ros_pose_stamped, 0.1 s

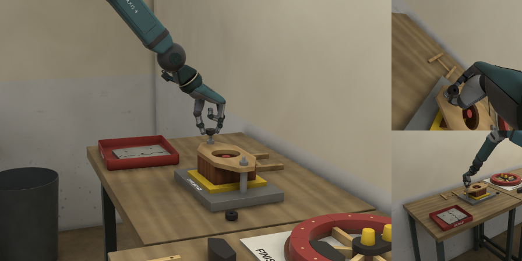R 715 -211 991, 0 0 -100, 95 -33 0, 14, tips 15 27 124, 15 66 125, 7 45 62. Base. Camera -231 -1350 1361, 60 76 -24, 79 -62 0
pose: {position: {x: 0.7149, y: -0.2114, z: 0.9910}, orientation: {x: 0.814, y: 0.581, z: 0.000, w: 0.002}}
gripper: {position: 0.0135}
thumb: {thumb_x: 0.0151, thumb_y: 0.0272, thumb_z: 0.1238}
index: {index_x: 0.0150, index_y: 0.0665, index_z: 0.1249}
middle: {middle_x: 0.0065, middle_y: 0.0450, middle_z: 0.0624}
base: {forward: 0.0000, left: 0.0000, turn_left: 0.000}

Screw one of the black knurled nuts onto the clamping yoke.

pose: {position: {x: 0.7150, y: -0.2114, z: 0.9849}, orientation: {x: 0.814, y: 0.581, z: 0.001, w: 0.001}}
gripper: {position: 0.0000}
thumb: {thumb_x: 0.0155, thumb_y: 0.0361, thumb_z: 0.1215}
index: {index_x: 0.0165, index_y: 0.0584, index_z: 0.1225}
middle: {middle_x: 0.0066, middle_y: 0.0450, middle_z: 0.0623}
